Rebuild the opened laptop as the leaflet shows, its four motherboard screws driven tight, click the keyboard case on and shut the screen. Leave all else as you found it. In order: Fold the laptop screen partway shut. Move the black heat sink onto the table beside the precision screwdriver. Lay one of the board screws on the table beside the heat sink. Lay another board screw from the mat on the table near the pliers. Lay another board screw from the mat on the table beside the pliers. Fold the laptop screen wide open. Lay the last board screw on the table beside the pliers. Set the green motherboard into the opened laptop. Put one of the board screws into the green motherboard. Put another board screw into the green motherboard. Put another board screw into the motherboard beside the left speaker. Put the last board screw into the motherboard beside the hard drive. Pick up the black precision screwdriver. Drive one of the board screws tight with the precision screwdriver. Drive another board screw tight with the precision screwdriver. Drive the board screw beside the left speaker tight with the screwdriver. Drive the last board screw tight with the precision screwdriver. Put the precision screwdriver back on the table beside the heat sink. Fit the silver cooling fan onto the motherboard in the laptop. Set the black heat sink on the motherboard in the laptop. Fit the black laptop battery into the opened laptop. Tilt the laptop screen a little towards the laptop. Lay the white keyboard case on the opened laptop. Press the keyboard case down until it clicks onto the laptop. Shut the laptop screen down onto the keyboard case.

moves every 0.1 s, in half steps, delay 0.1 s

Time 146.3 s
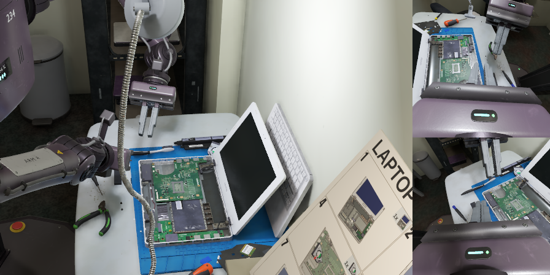C537 R452704503522555581596501473001e414631385 L464700515486555418401493512011e427628623

R502474504534500491500e470522485 L476474490464508501500
R502472504534500491500 L476476492464508501500
R500472504532498491500 L476476492464506503500
R500474504532498491500 L476474490466506503500
R500474502534500489500 L478478488470506503500
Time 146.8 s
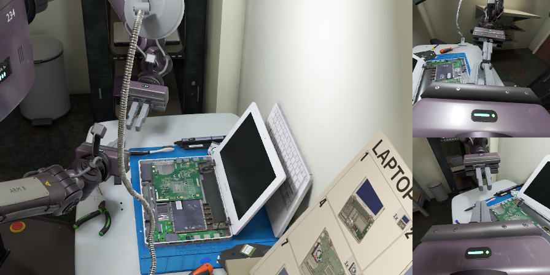C537 R452696503525524594597501474001e406638381 L457692512479524405402497521011e424630625

R500472502534500489500 L482484484476506502500
R500476500530500491500 L486492480484504502500
R500480500524500492500 L490498480492502502500
R500486502516500494500 L492502484
R500492502510500496500 L496504490
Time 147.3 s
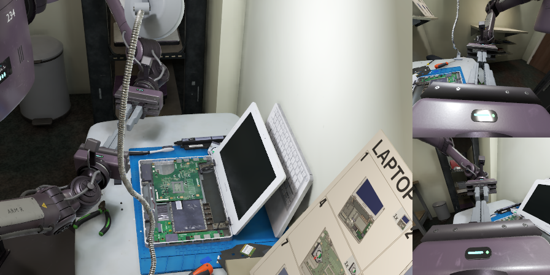C537 R452689503525495597597499474001e403647382 L453688506475508404403500525011e427633623

R500498502506500500500
L500502500
hold
hold
L500500500e504490500
L498500496e504496498
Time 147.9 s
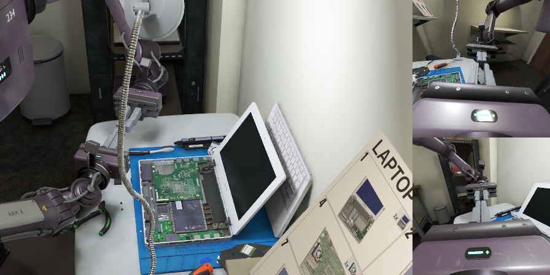C537 R452688503525491596597500474001e403649383 L453688505475509404403500525011e428634622

L496500494e502502498
Re504492500 L496500494e504500500
L498500492
L498502494
L498504498
